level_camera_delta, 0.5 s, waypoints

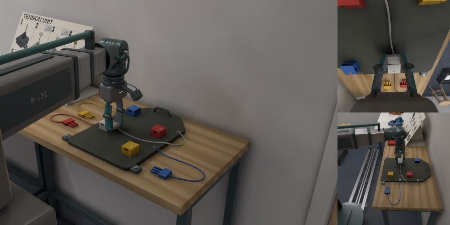R -150 512 989, -1 100 0, -58 -1 -82, 33. Camera 556, 2 43 90, 100 -4 0

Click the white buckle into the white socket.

R503500498500500499515
